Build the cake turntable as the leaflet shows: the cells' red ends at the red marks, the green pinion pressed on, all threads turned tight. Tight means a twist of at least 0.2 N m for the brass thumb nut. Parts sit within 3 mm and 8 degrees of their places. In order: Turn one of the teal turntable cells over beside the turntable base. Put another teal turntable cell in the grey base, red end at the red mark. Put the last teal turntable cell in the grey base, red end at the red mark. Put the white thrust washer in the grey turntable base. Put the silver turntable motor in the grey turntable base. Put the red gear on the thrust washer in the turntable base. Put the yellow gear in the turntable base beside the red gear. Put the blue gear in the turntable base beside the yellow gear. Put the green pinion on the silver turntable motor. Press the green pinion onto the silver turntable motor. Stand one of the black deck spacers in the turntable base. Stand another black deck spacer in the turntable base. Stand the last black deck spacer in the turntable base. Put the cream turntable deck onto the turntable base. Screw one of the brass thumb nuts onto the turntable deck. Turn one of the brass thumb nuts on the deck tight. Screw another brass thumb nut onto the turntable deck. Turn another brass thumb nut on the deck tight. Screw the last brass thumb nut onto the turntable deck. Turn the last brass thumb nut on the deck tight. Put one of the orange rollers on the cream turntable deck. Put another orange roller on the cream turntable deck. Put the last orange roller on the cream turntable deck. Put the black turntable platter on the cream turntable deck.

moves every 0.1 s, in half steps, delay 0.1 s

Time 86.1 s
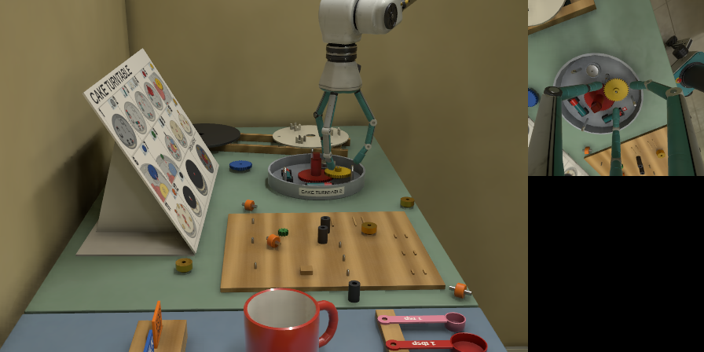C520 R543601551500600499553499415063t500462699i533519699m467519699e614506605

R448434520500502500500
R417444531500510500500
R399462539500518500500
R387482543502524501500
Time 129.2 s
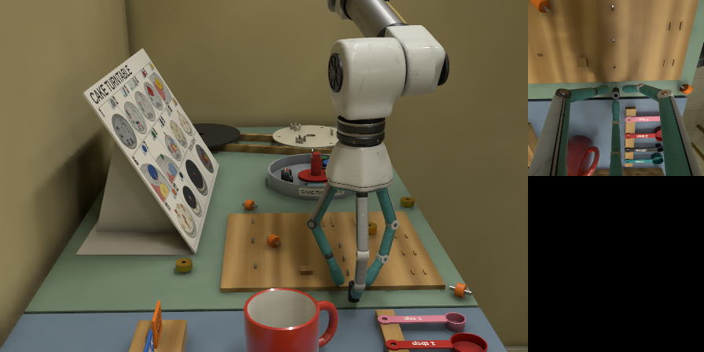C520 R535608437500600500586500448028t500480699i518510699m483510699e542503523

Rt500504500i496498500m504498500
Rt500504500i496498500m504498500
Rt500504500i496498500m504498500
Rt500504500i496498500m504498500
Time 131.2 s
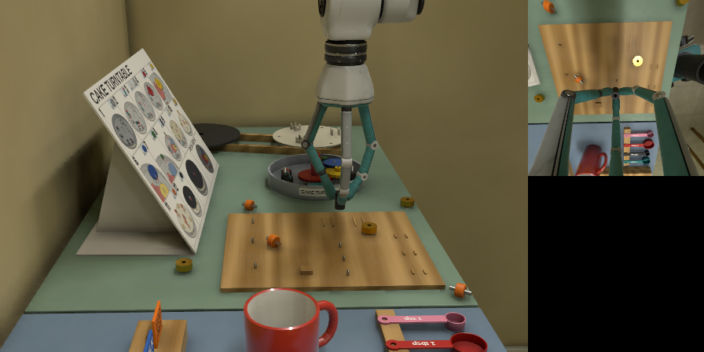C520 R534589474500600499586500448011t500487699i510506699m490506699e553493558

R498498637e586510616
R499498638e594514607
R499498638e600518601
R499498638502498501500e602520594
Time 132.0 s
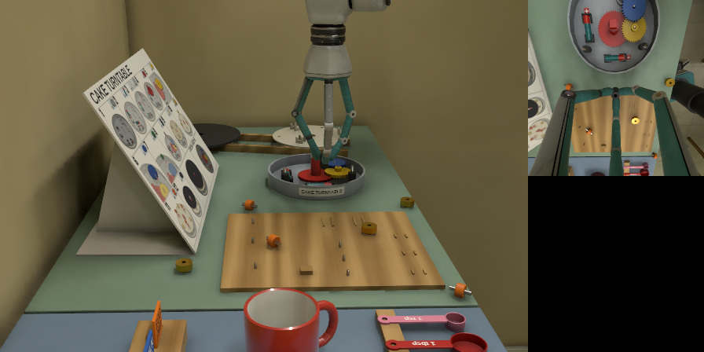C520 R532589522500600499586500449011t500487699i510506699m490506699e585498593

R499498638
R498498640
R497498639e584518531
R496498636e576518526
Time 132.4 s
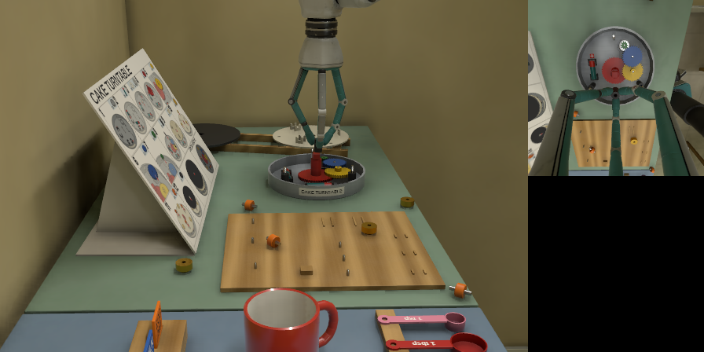C520 R532589546500600499586500449011t500487699i510505699m490505699e602502601

R498500633e566516519
R500512610e553514514
R500528575
R501534536
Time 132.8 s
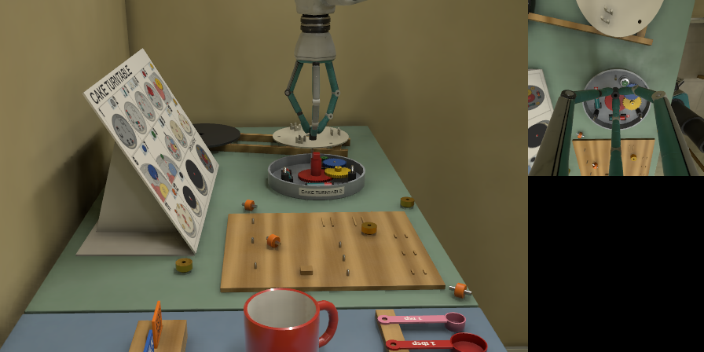C520 R531590567500600499586500449011t500487699i510505699m490505699e614504605

R502524513
hold
hold
hold
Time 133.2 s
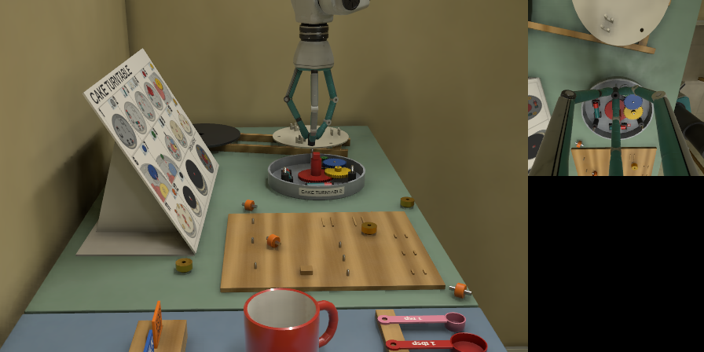C520 R531594570500600500586500449011t500487699i510505699m490505699e615505605

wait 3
R502496497
hold
hold
R505504496
R506508494m506493497
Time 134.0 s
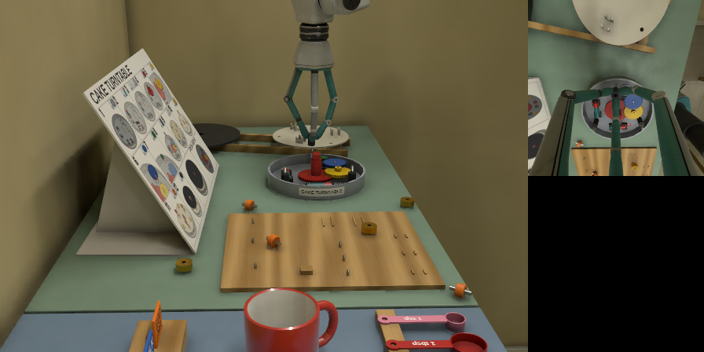C520 R531594570500600500586500449011t500487699i510505699m490505699e615505605

R506514494
R502512497
R501508498
hold
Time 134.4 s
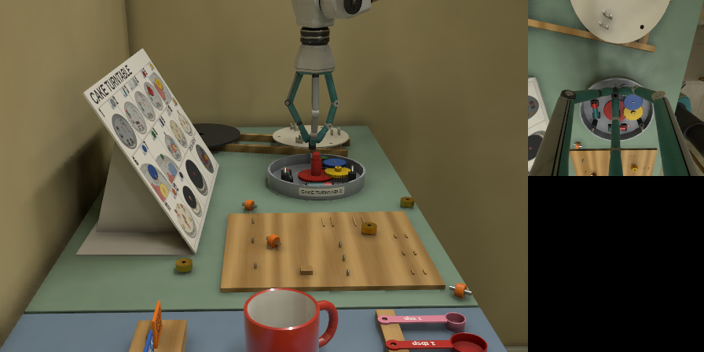C520 R531597570500600500586500449011t500487699i510505699m490505699e614505605

hold
hold
R503514499
R503532499t500506499i493496498m507495497
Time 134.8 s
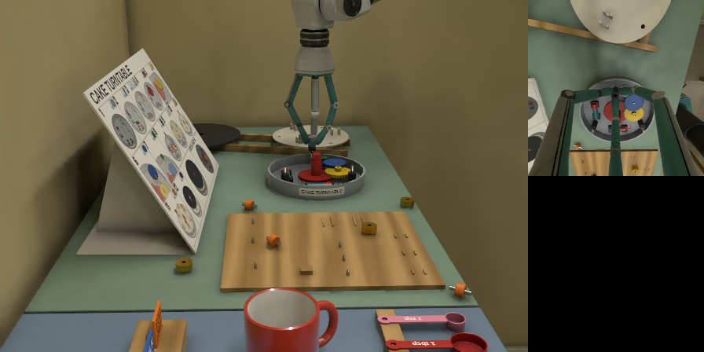C520 R531597570500600500586500449011t500487699i510505699m490505699e614505605

R503544499
R503544499
R503528499
hold
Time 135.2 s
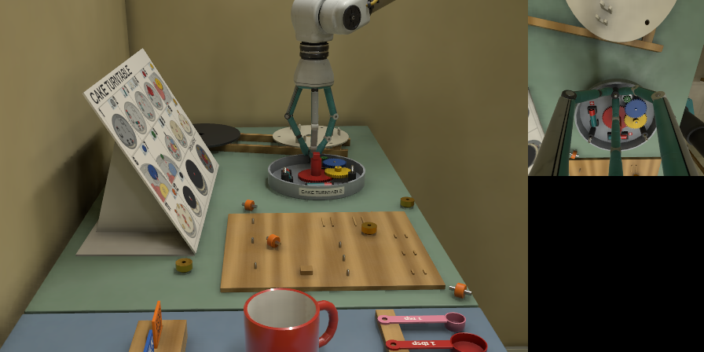C520 R531604570500600500586500449011t500487699i510506699m490505699e612504605

hold
hold
R502500497t500505498i495497498m505496497
Rt500502499i498499499m502499499
Rt500499500i501500500m499500500
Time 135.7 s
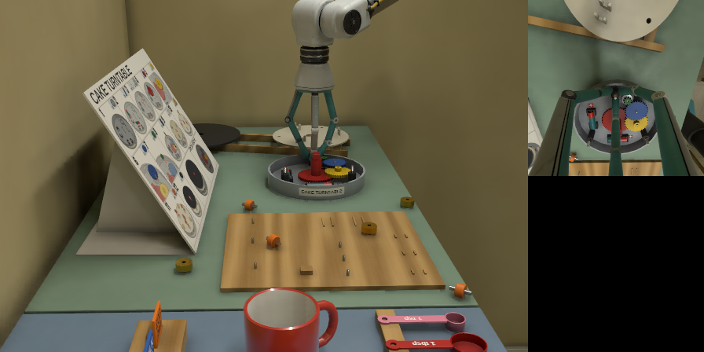C520 R531606570500600500586500449011t500487699i510506699m490505699e612504605

R503496499t500498500i501501500m499500500
R503482499t500498500i501501500m498501500
R503466499t500498500i502501500m498501500
R503452499t500496500i505503500m495503500
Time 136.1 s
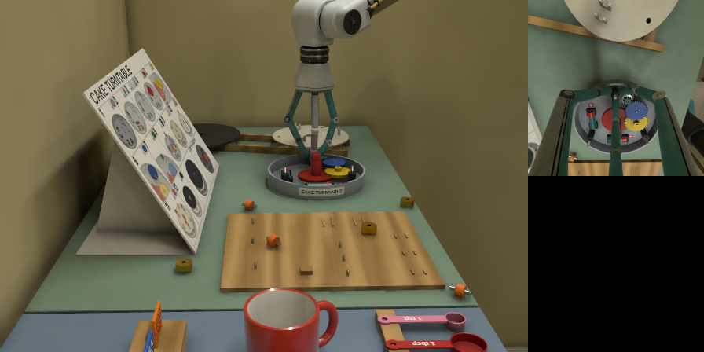C520 R531605570500600500586500449015t500484699i512507699m488506699e612504605

R504450498t500497500
R504462498m497502500e511508502
Rm499501500
R503492499
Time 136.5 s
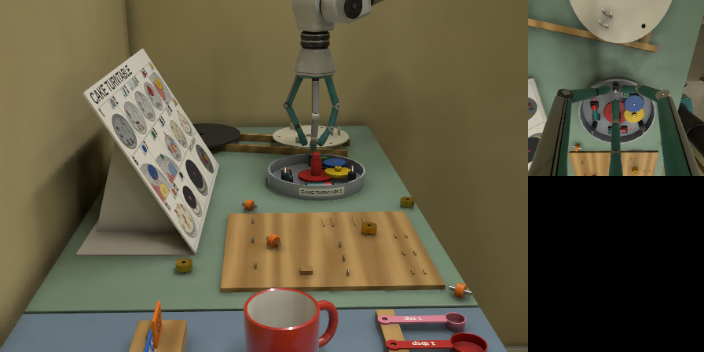C520 R531598570500600500586500449025t500481699i516509699m484509699e614504605

hold
hold
R501482506t500497500i503502500m497502500
R503470518500504500500t500491500i508504500m492505500
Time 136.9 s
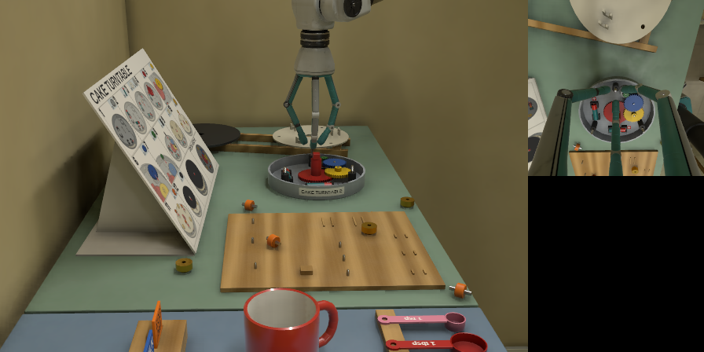C520 R531598570500600500586500449025t500481699i516509699m484509699e615505605

R504470547500518500500t500487500i512507500m488507500
R506480574500536500500t500484500i514508500m486509500
R507490591500556500500t500484500i515509500m485509500
R506494597500570500500t500483500i515509500m485509500e532508506
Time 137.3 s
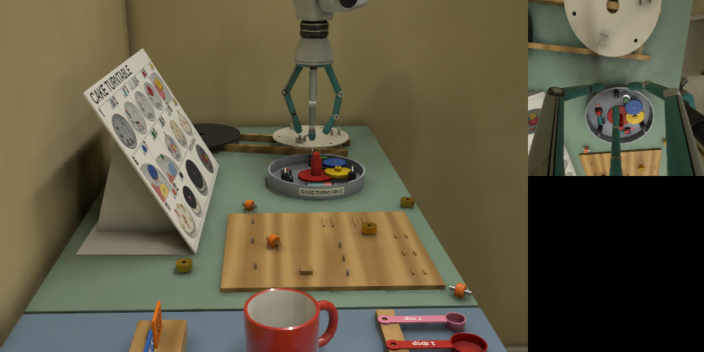C520 R532594578500600500579500439058t500464699i531518700m469518699e618505606

R505496595500578500500t500483500i515509500m485509500e524514503
R504498592500582500500t500483500i515509500m485509500
R505498590500582500500t500483500i515509500m485509500
R507498591501582498500t500484500i515509500m485508500
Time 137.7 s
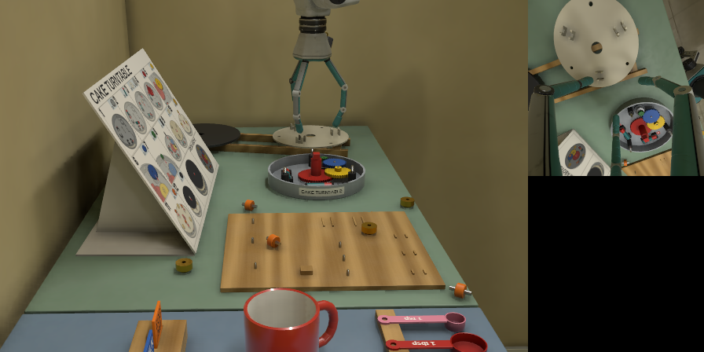C520 R532593595500600499544499410104t500441700i550529700m450529700e623507607

R508496594503578499500t500484500i515508500m485508500
R506498593503570499500t500484500i515508500m485508500e503504499
R503502579502548501500t500487500i512506500m488507500
R503508560500526500500
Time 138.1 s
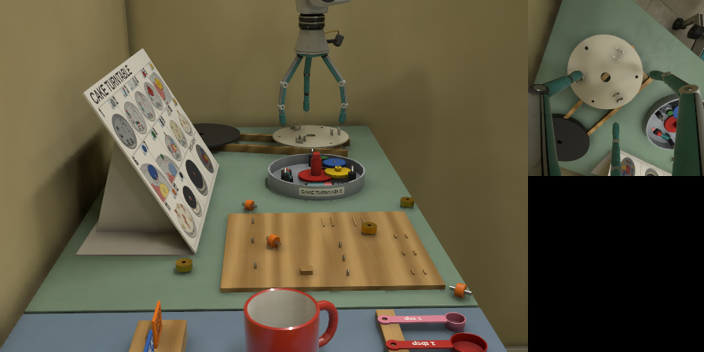C520 R533594611500600500501500400148t500419700i570540700m430540700e625507607

R502506534
hold
R502498501502500501500
hold
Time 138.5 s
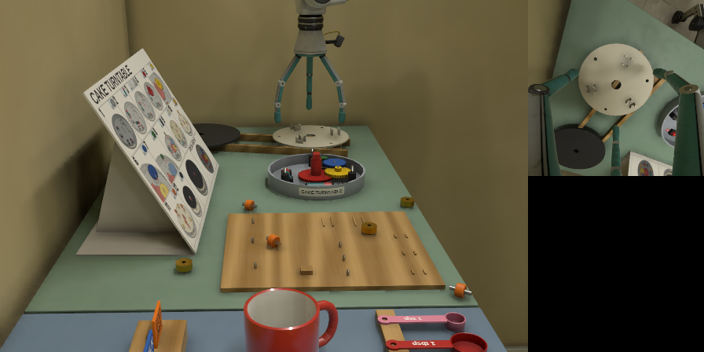C520 R533595617500600499494499400158t500414700i574542700m426543700e624507607

hold
R506504499500474500500
R507510497500446500500
R508514498500422500500e498500499
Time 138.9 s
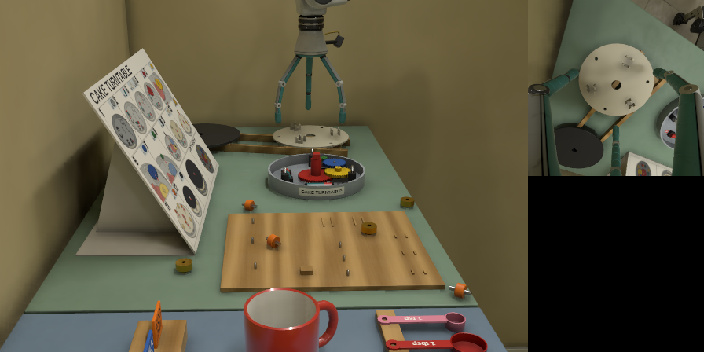C520 R533595617500600500500500400158t500414700i574542700m426543700e625507607

R507516497502414501500e496500500
R506520499502416501500e491500499
R504526498502424501500e489500498
R504534498500448500500
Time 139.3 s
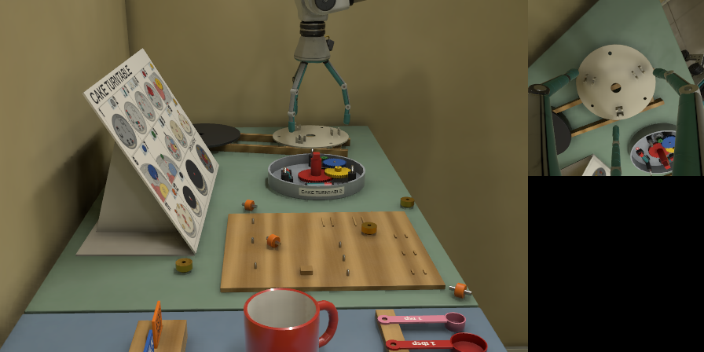C520 R534599617500600500547500412158t500414700i574542700m426543700e625507607

R503538499
R503530499
hold
hold
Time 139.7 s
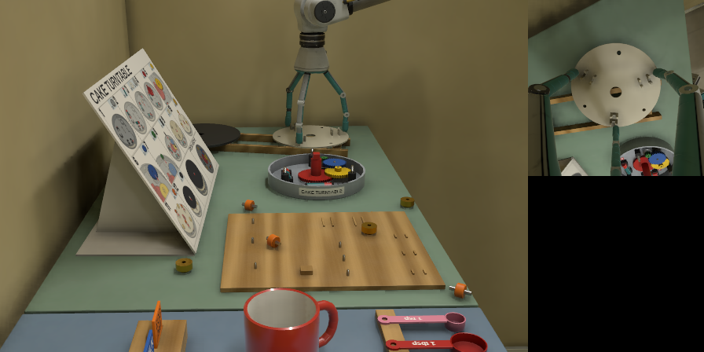C520 R534605617500600500562500421158t500414700i574542700m426543700e623507607

hold
R502500497t500503500i499500500m502499500
Rt500508500i494497500m507496500
Rt500511500i491495500m510495500
R503498499t500504500i491495500m508496500
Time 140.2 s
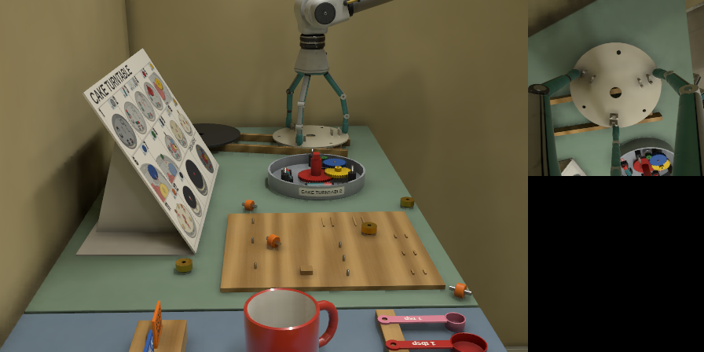C520 R534606617500600500561500421152t500418700i572541700m429541700e623507607

Ri501501500m500499500
Rt500507501i493496502m508494502
Rt500515502i484491503m517490503
Rt500520501i476486502m524486502
R502498497t500519502m524486502
hold
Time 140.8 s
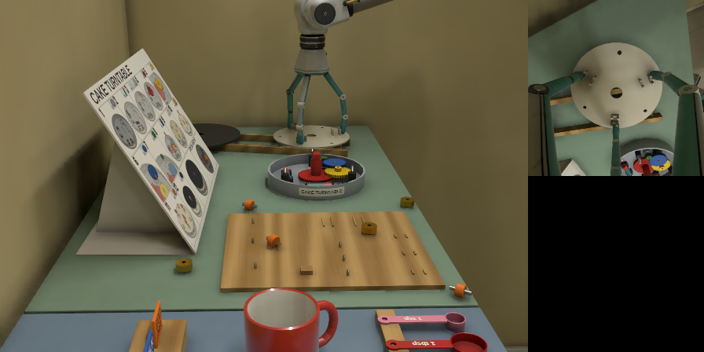C520 R534606617500600500561500421141t500425699i567539700m433539700e623507607

Rt500517502
hold
R502488497
R502472497
R501450487
R503426464
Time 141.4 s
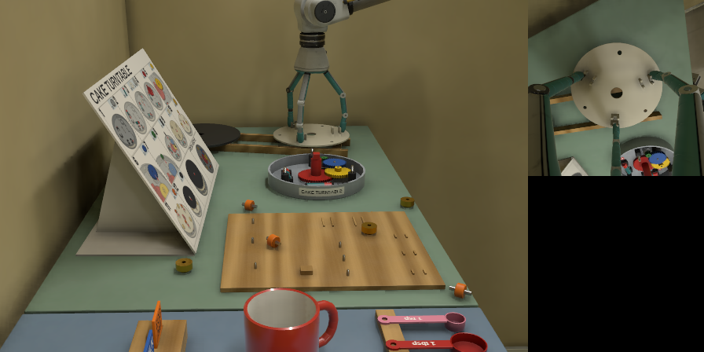C520 R534605617500600500561500421141t500425700i567539700m433539700e624507607

R502422433500498500500e509504501
R501436400500492500500e504502500
R501460376500486500500e494506499
R501480365500478500500
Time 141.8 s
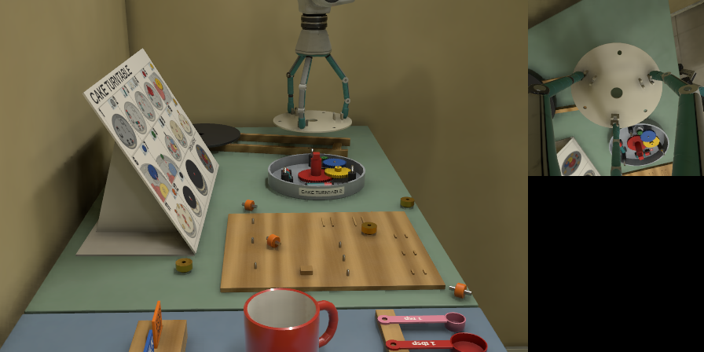C520 R534593605499600500563501422141t500425700i567539700m433539700e626507607

R502490360500472500500
R502494360498468499500
R502496360498468499500e455490493
R502498360498468499500e451496491
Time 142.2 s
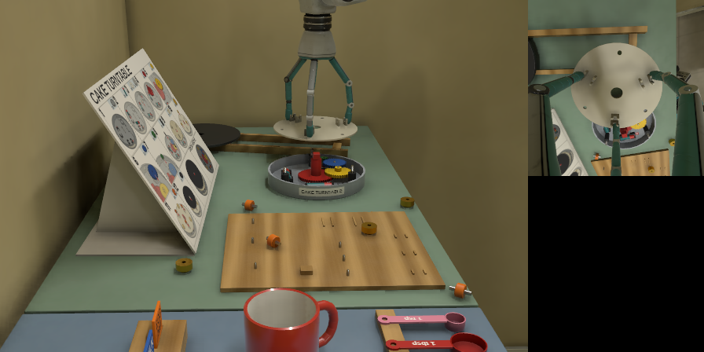C520 R534591582500600501575501434141t500425700i567539700m433539700e623506607

R502498360498468499500
R502496360498468499500
R503496361498470499500
R504496364500472500500
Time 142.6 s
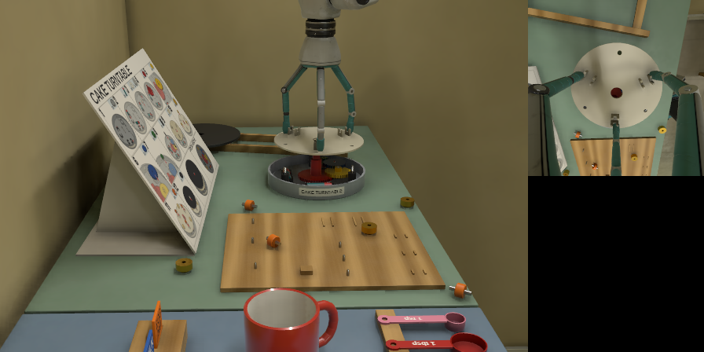C520 R533591559500600500586500449141t500425700i567539700m433539700e613504605

R504498380499480502500
R502500405499488502500
R503500438
R504498467498498499500
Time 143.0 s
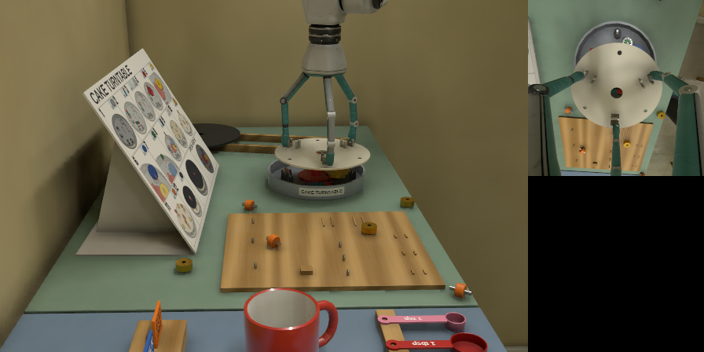C520 R533592539499600501591501459141t500425700i567539700m433539700e601501601

hold
hold
hold
Ri477487502m524486502
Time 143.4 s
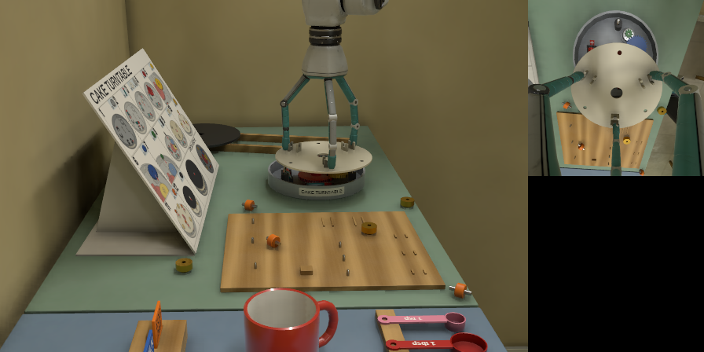C520 R533592537500600500591500459141t500425700i567539700m433539700e598501600

hold
R500498507
R498500522
R496502545
R494504567499500502500
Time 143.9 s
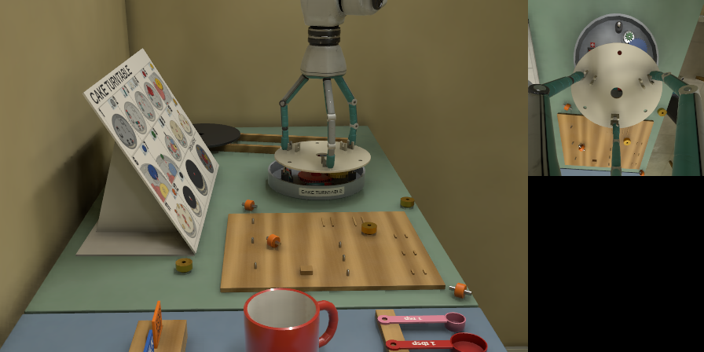C520 R533592539500600500591500459141t500425700i567539700m433539700e598501600

R493506569e543514515
R495510558499502502500
R498516534
R499520516
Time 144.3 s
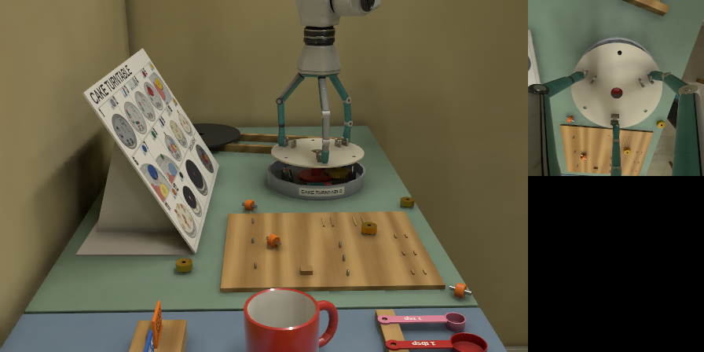C520 R531594550500600499591500459141t500425700i567539700m433539700e605503602

R502518504
hold
hold
hold
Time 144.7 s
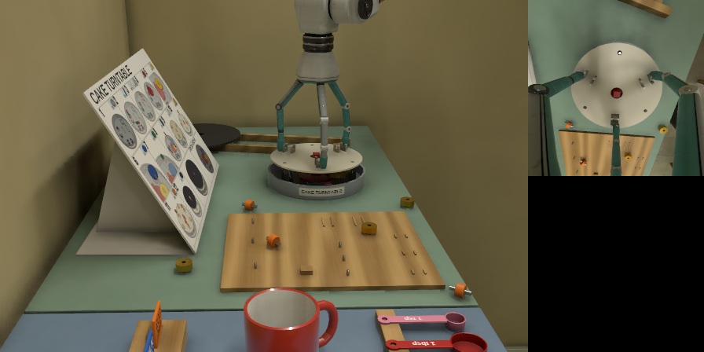C520 R531597551499600499591500458141t500425700i567539700m433539700e605503603

hold
R503504499501500498500m525487502
R503510499
hold
hold
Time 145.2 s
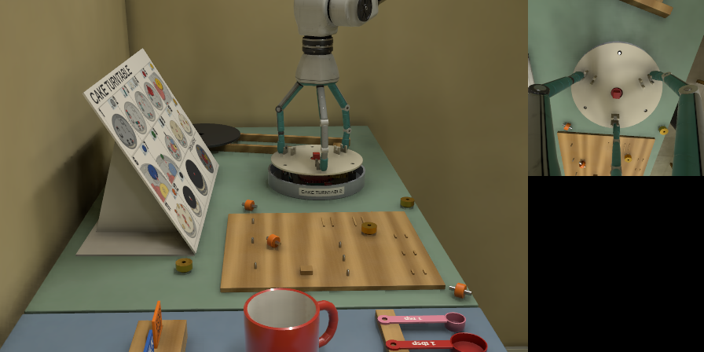C520 R531598551500600500591500458141t500425700i567539700m434540700e605503602

hold
hold
R502508497
R503516495
R504516498
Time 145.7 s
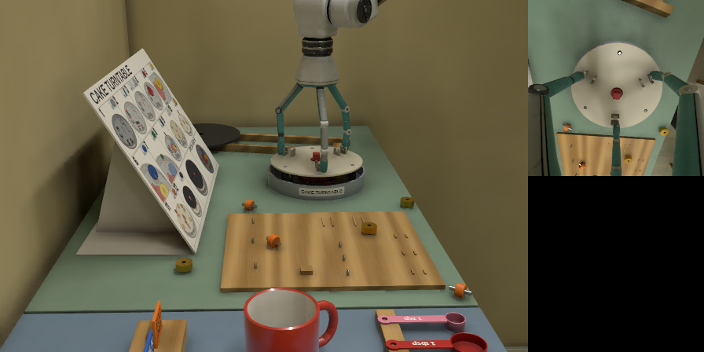C520 R531599551500600500591500458141t500425700i567539700m434540700e604503602

hold
Ri478488502m524485502
hold
Ri477487502
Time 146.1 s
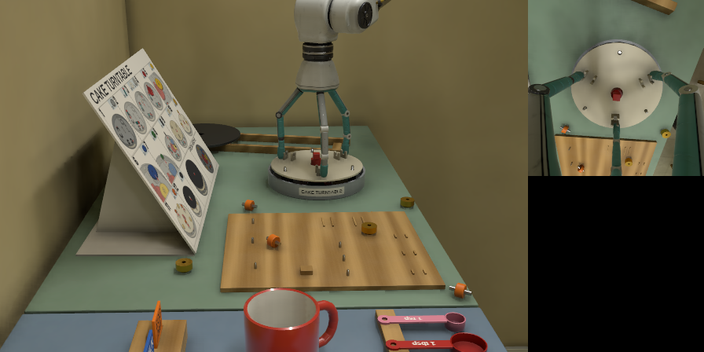C520 R531601551500600500591500458141t500425700i567540700m434540700e604503602

hold
R504498498t500508501i489494502m512493502
R502500497t500501500i500501500m500501500
Rt500499500i501501500m499501500
Rt500498500i501500500m499500500
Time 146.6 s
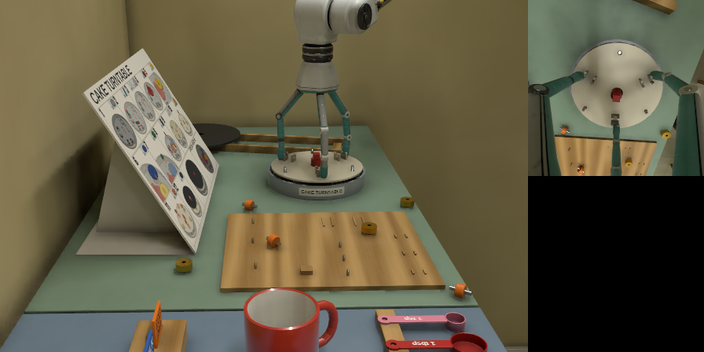C520 R531602551500600500591500458142t500424700i568540700m433540700e603503602

R503492499t500498500i501500500m498500500
R503482499t500497500i502501500m498501500
R503470499t500497500i503502500m497502500
R503464499t500495500m498501500
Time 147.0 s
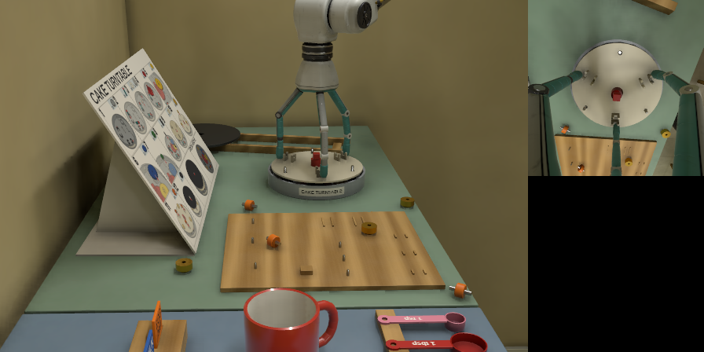C520 R531601551500600500591500458149t500421699i571542700m430541700e604503602

R503468499i501500500
R503478499i499499500
Ri499499500m499499500
hold
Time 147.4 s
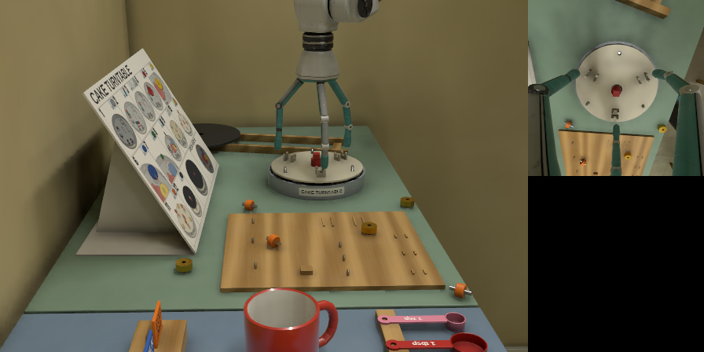C520 R531596551500600500591500458154t500417699i572542700m429542700e605503602

Rm499500500
Ri501500500
R502494497t500503500i499499500m502499500
R502478497t500509500i494496500m507496500
R502456497t500512500i491495500m510494500
R501422498t500512500i491495500m510494500
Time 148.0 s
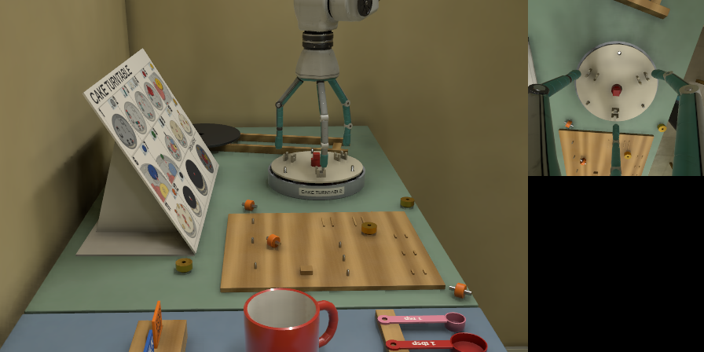C520 R531595551500600500591500458147t500421700i570540700m430540700e605503602

R501398494t500512500i491495500m510494500
R493390470t500512500i491494500m510494500
R484402438500498500500t500512500i491494500m510494500
R471430407500496500500t500512500i490494500m510494500
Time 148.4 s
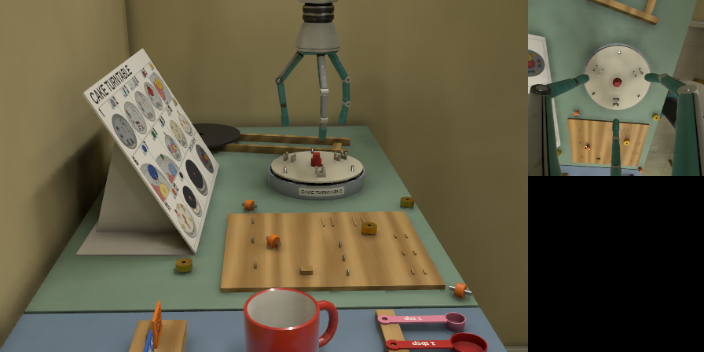C520 R531581549500600499591500458116t500437699i558533700m444532700e606502603

R463458385500494500500t500512500i490495500m510494500
R460480374500492500500t500512500i490495500m510494500
R459490372500488500500t500512500i490494500m510494500
R457496372500486500500t500512500i490494500m511494500
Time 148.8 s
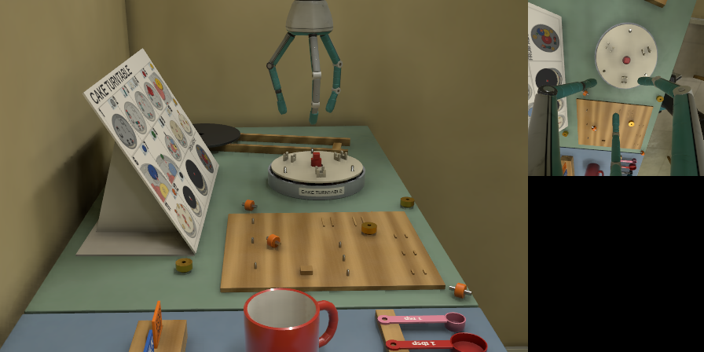C520 R525572532500600499592500461086t500453699i545526700m457525700e591498596

R453496375500486500500t500510500i490494500m511494500e402464423
R447498376500486500500t500505500i489494500m505498500e403462414
R442496380499486502500t500503500i495497500m505497500e409464408
R437498381499484502500i495497500e415478405
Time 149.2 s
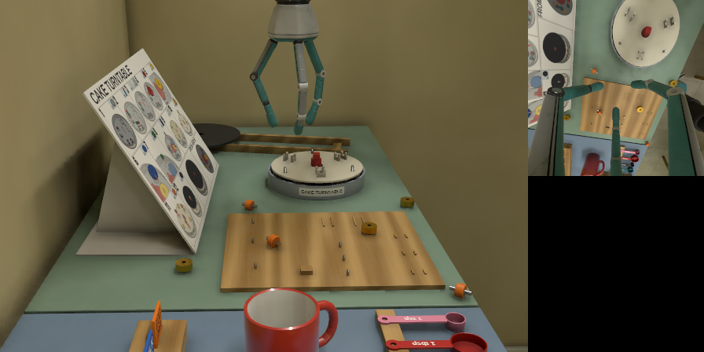C520 R516571511500600500595500469058t500466700i532519700m469518700e573492583

R431496387499484502500t500507499i494496498m508495498e421480400
R425496390499484502500t500501500i498499500m501499500
R421498395499486502500t500499500
R416496396499486502500
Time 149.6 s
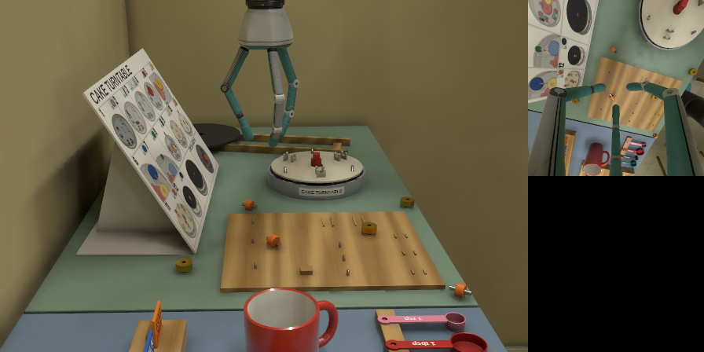C520 R504572492501600500597499478046t500471699i526515699m475514699e558488565

R414498400499486502500m499501500
R410498402501486503500e450500375
R409502404501488503500
R416522411
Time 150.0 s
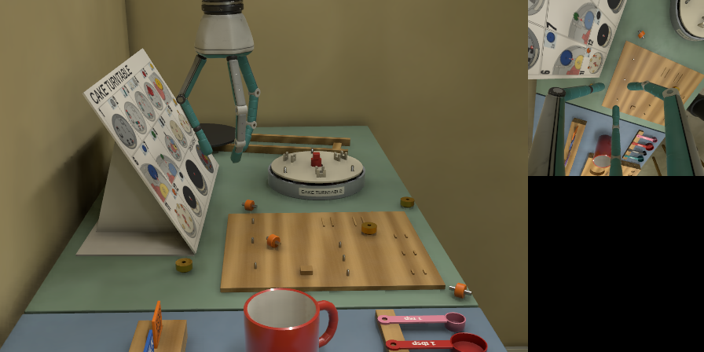C520 R489572474501600500599499486051t500468699i528516700m472516700e548488545

R428552423
R449586445
R469608467e491562438
R488622485e497564463
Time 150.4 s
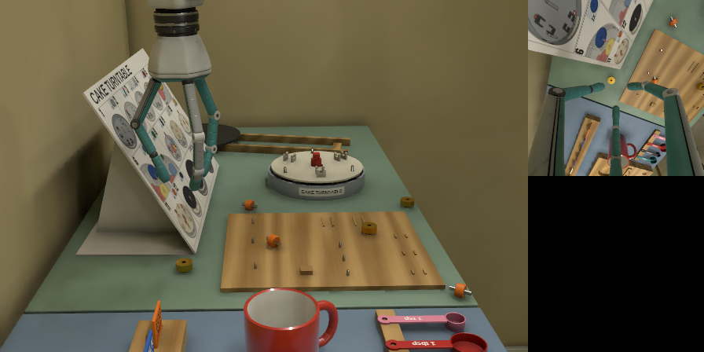C520 R476579461501600500599499489051t500468699i528516700m472516700e542493523

R498622496e500562474
R502602501
R502576501
R504542500499500502500
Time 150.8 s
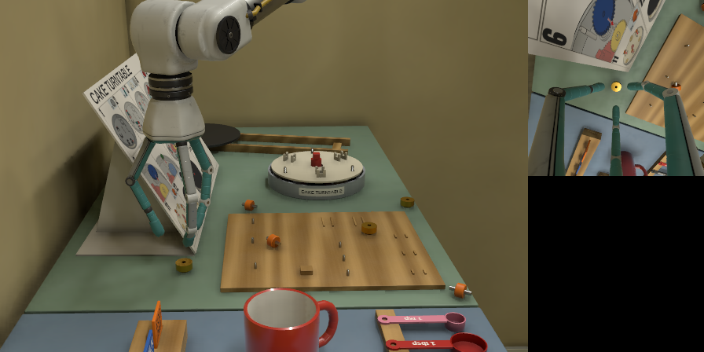C520 R474600459500600500599500489051t500468699i528516700m472516700e541503517

R504518500
hold
hold
hold
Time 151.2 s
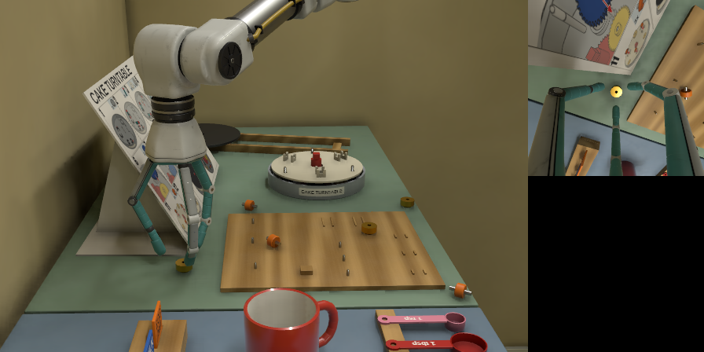C520 R474605459500600500599500489051t500468699i528516700m472516700e542506517

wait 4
R506508499t500505500i495497500m505497500
R507518497t500511500i490494500m510494500
R508526495t500512500i489494500m510494500
R505526496t500512500i489494500m511494500
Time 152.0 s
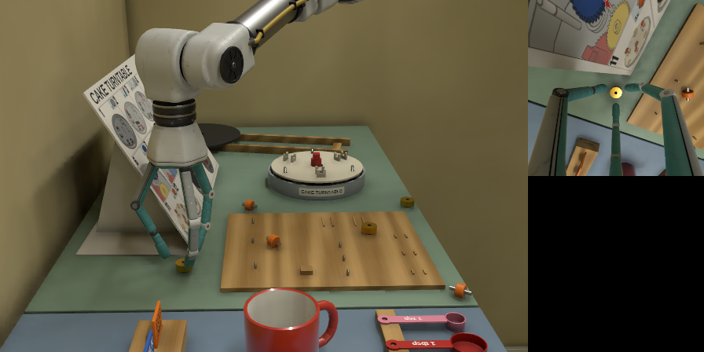C520 R474607459500600500599500489040t500474699i523513700m477513700e542507517

R506518499t500503500i495497499m504498499
Rt500506498i490494497m509495497
Rt500510496i486492494m513492495
Ri487493495
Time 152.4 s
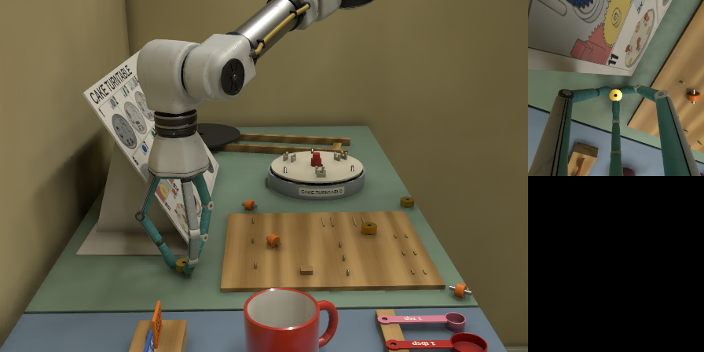C520 R474610459500600500599500489021t500483699i514508699m485509699e542509516

hold
hold
R503480499m513492495
R504460500
